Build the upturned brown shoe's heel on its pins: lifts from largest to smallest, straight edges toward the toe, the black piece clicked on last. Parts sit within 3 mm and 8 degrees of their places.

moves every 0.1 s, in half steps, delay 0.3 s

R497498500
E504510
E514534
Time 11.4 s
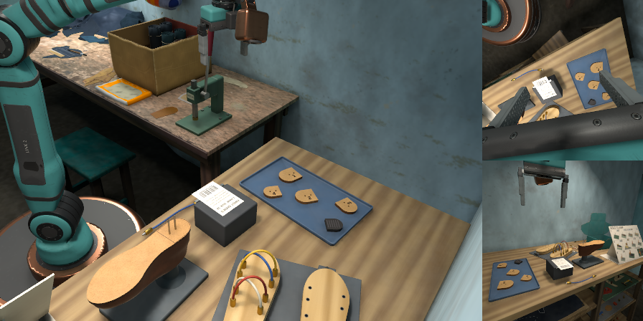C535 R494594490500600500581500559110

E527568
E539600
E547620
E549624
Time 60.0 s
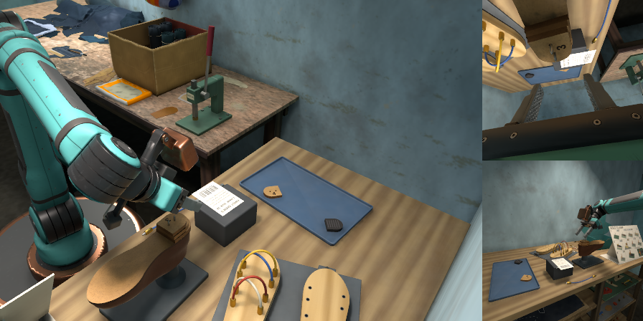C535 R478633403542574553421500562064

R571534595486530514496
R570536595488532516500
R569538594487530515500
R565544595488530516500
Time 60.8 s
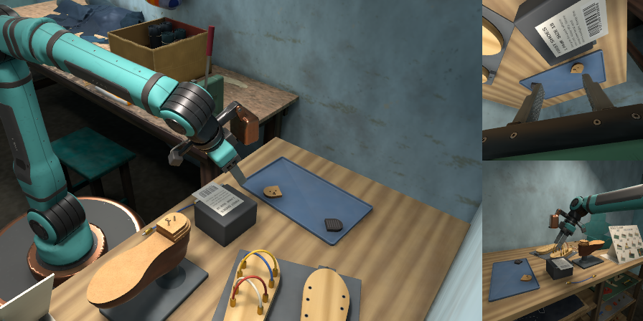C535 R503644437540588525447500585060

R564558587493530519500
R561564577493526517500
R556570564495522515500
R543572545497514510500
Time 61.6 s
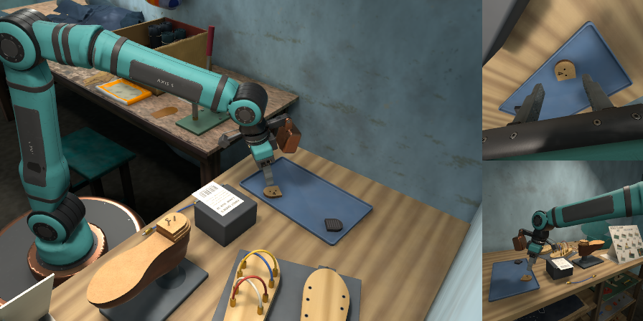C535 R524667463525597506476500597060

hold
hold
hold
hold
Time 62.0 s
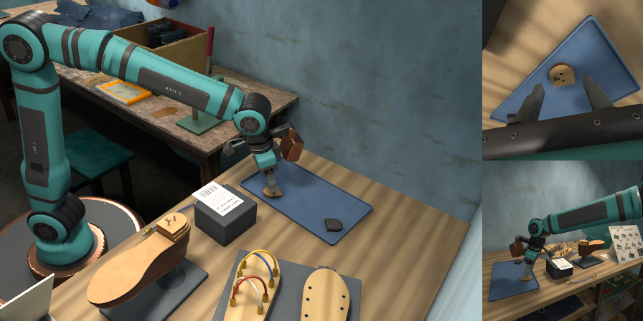C535 R527674465525597506477500597060

hold
R496496499
hold
hold
R498498500
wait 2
R506506501
R516516504
R518526504
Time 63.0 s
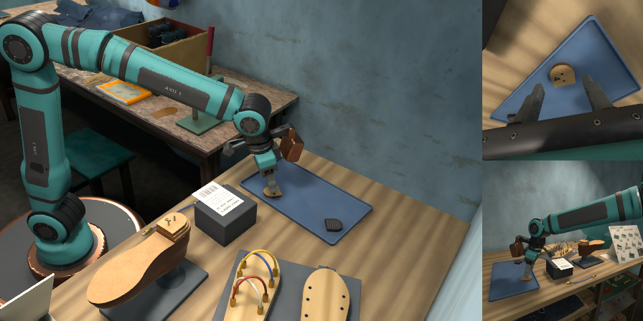C535 R527674465526597506477500597060

R511530505
R501528502
R498522501
R498516500
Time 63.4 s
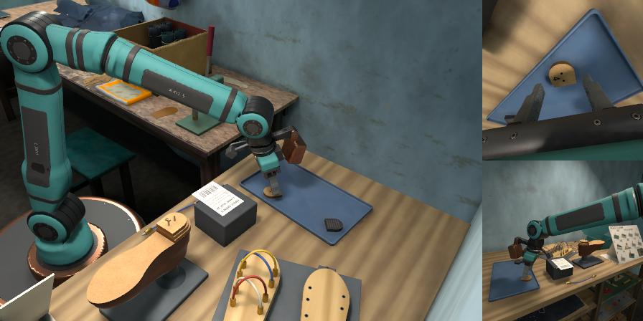C535 R529676465525597506477500597060

R498512500
hold
R498502501
hold
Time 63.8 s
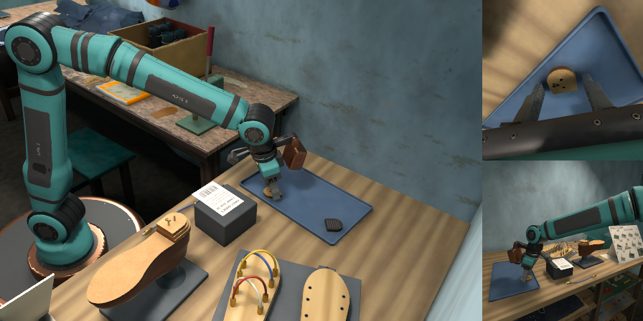C535 R530681465526596506477500597060

hold
hold
R498498500500500500460
R498496500500500500460
R498496500500500500460
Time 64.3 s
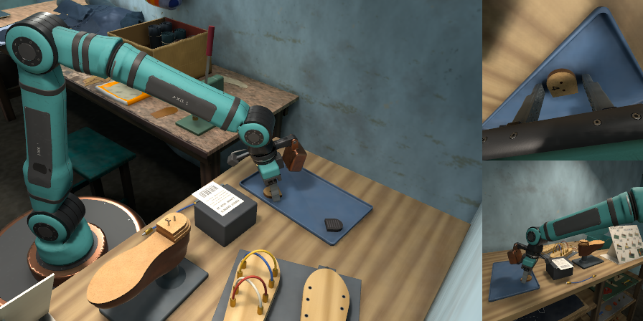C535 R530682465526597506477500597060

R498496500500500500490
R498498501500500500490
R498498501500500500490
hold
hold
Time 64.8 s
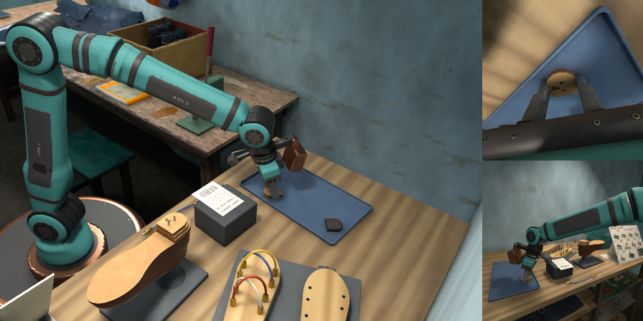C535 R530682465525597506477500597042

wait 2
R496480499
R495458497
R488428489500504500500
R484408482500508500500
R476400472500522500500
R471408465500534500500
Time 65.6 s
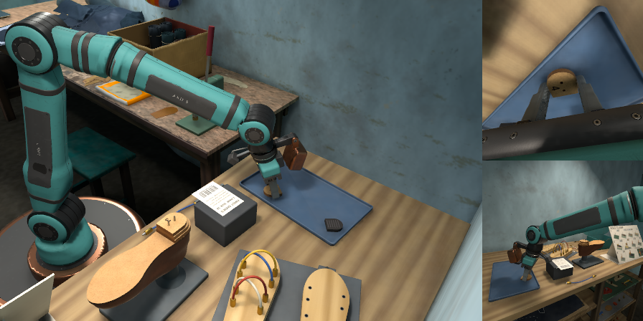C535 R530680465525597506477500597042

R470422464500542500500
R470434464498544500500
R470442462498546500500
R469446460498546500500
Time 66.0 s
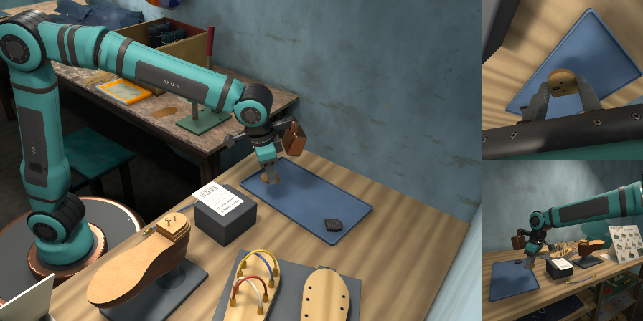C535 R526664461526597504488500599042

R467448461500546500500
R467450459500546500500
R464450459500546500500
R464450457500546500500
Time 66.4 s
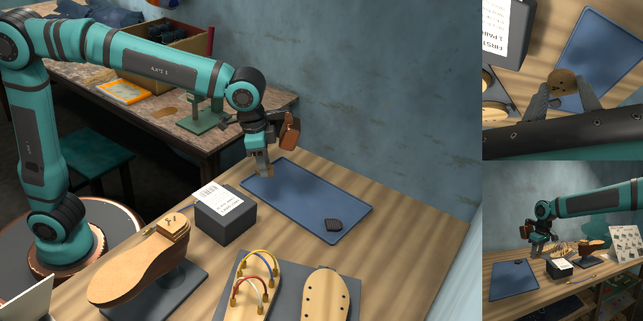C535 R521654454526597496516500599042

R462452457498546501500
R463454455498546501500
R462456457498546501500
R461456456500544500500
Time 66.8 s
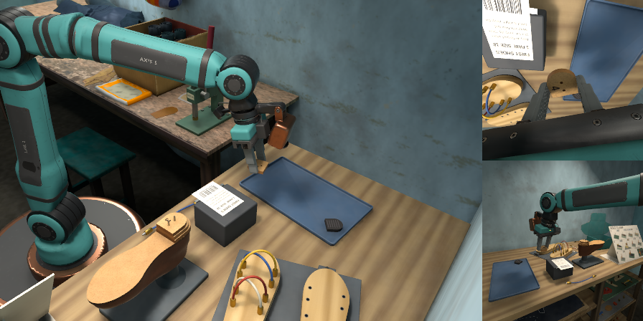C535 R515645447524597489543499590042

R460456455500544500500
R460456455500546500500
R460458455499546499500
R458460454497546500500
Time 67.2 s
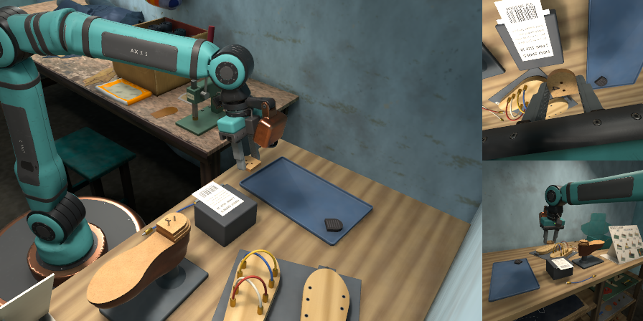C535 R509638439519597483566500575042

R457460454499546502500
R456462453499546502500
R457464454500546500500
R455466454500546500500
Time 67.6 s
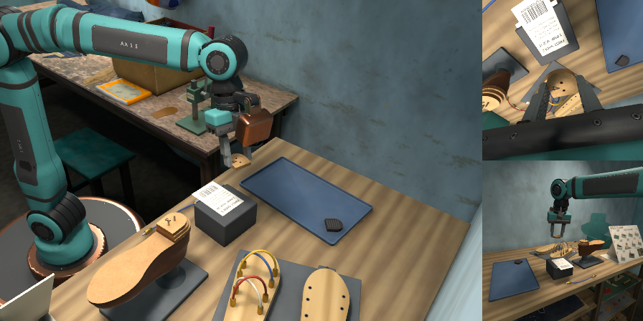C535 R503631431514597478585499553042

R456466452500546500500
R454470449500544500500
R453474449500544502500
R453478449500546502500
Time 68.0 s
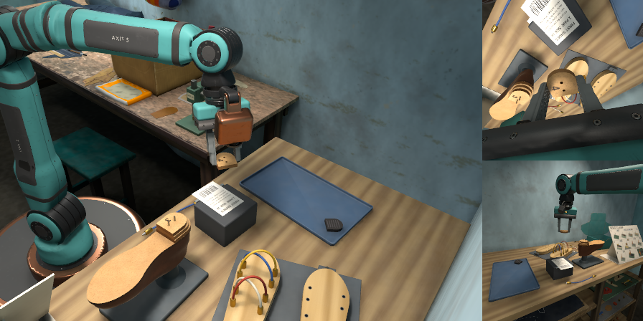C535 R495624422508597475596500527042

R451482450498546500500
R452486448498546500500
R452490447498546500500
R452496448500546502500
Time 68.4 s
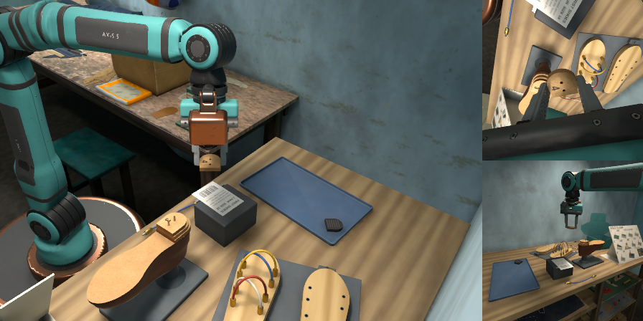C535 R488620413500597475600500500042

R452504447500546500500
R451508448500544500500
R449520444500544500500
R449532442500540500500
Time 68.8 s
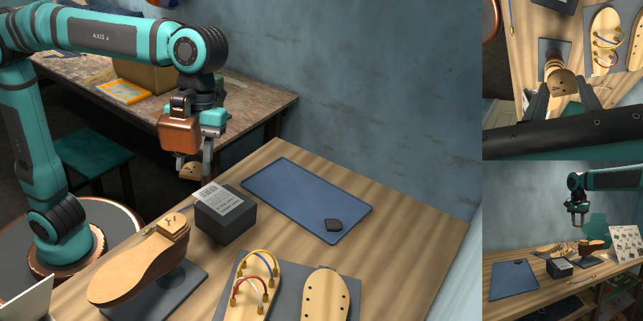C535 R480619404493597475596500472042

R454548448498530501500
R463554459498518501500
R477550477
R487538489
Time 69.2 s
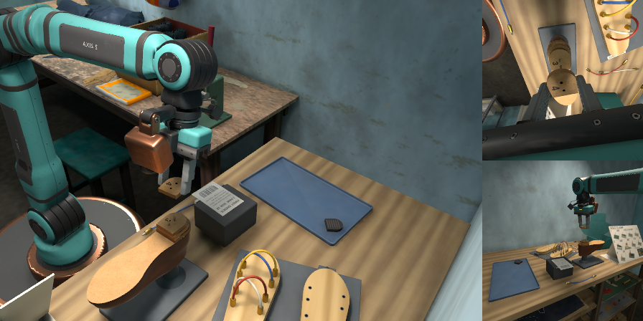C535 R471622394487597478585500447042

R495522496
hold
hold
hold
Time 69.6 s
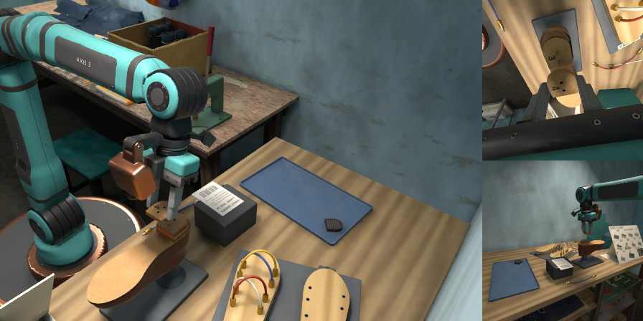C535 R467631388485597479580500440042

hold
R501500504
R503502508
R504504509
R506506511
R506506511
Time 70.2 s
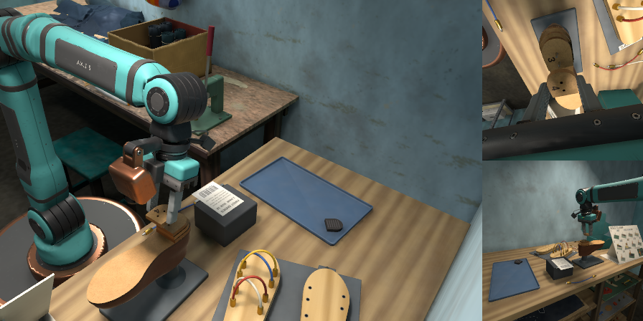C535 R467633388485597479580500441042

R506506511
R506506511
R504506509
R504506509
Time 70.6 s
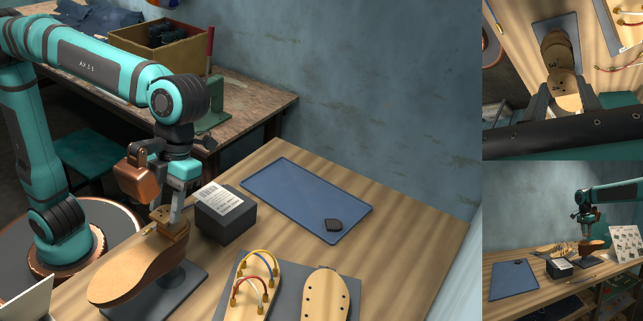C535 R468634390485597479580500441042

R503506510
R504506512
R503506510
R502508506
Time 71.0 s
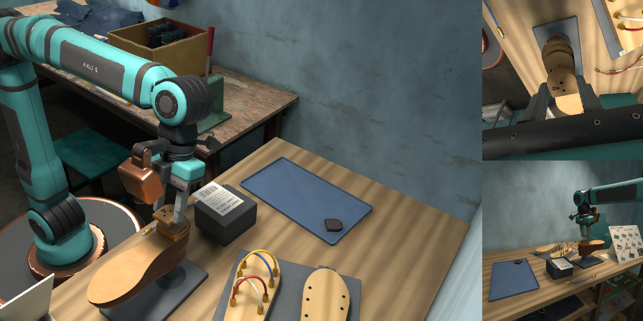C535 R469636391485597479580500441042

R500510503
R498510501
R498510501
R498510501
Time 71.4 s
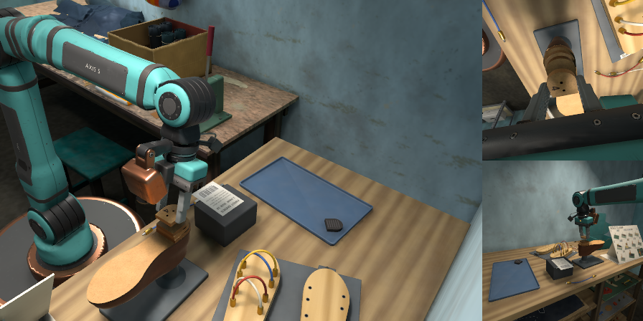C535 R470637393485597479580500441042

R498514501
R497516500
R497516500
R497516500
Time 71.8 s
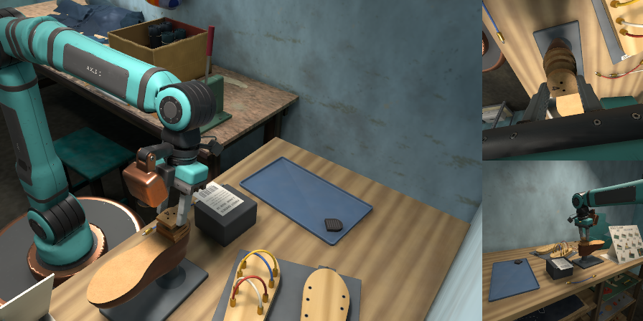C535 R470639393485597479580500441042

R498516501
R498516501
R498522501
R497526500
